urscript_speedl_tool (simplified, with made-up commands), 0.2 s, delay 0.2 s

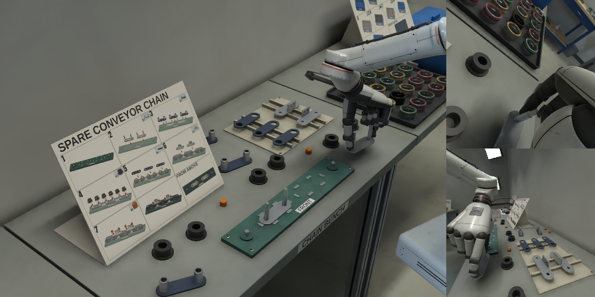R 432 908 1500, 10 99 -12, 76 0 65, 57, tips 21 13 177, 22 119 178, 9 64 90, -14 59 80, -31 59 73. Base. Camera 968, 2 54 84, 100 -3 0

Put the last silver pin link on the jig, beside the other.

speedl(in_tool([-0.022, -0.227, -0.032, -0.01, -0.01, -0.13]), a=5)
rq_move(177)
set_thumb([0.000, 0.000, 0.000])
set_index([0.000, 0.000, 0.000])
set_middle([0.000, -0.002, -0.005])
set_ring([0.002, 0.007, -0.003])
set_little([0.000, 0.000, 0.000])
set_base([0.000, 0.000, 0.00])
